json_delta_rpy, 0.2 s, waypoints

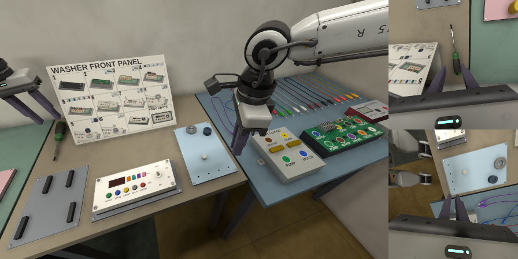R 420 -102 116, 0 0 -100, 100 -1 0, 13. L 549 550 92, 9 -6 -99, -42 90 -9, 46. Base. Camera 152 4 450, 71 3 -70, 4 -100 0

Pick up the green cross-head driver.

{"right": {"position": {"x": -0.1, "y": -0.8, "z": 0.1}, "rotation": {"roll": 0.0, "pitch": 0.0, "yaw": 0.3}}, "left": {"position": {"x": 0.9, "y": 2.0, "z": -21.0}, "rotation": {"roll": 0.2, "pitch": -0.3, "yaw": -0.3}}}
